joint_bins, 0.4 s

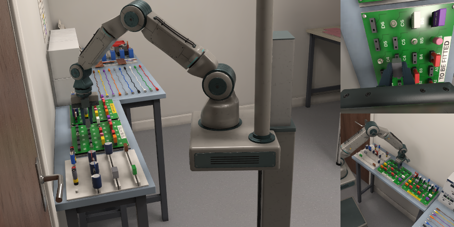R joints 8 45 -9 90 9 45 52, 614 -136 76, 1 0 -100, -95 -31 -1, 19. Torso joints 575. Base. Camera 103 1454 725, 9 -93 -36, -100 -7 -6

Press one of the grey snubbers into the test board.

128 130 128 128 128 127 128 0 128 128 128 128
